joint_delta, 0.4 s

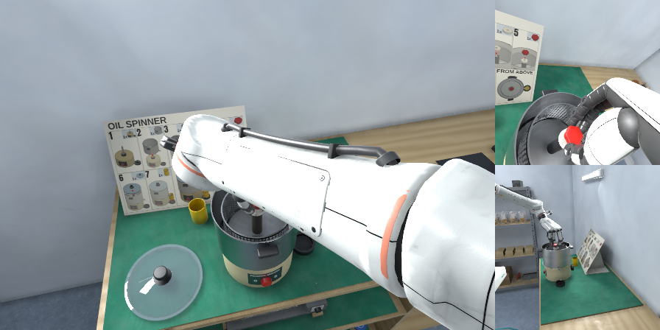R joints -35 5 109 -61 73 75, 552 197 266, 0 2 -100, 75 -66 -1, 26, tips 20 41 176, 34 89 178, 9 88 177, -14 61 79, -31 59 72. Torso joints 523. Base. Camera 147 224 789, 70 -2 -71, -7 -100 -4

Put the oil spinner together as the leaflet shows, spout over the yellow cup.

R499673275437904653485t505527492i497485495m500490496r500500500l501500501 B500500500
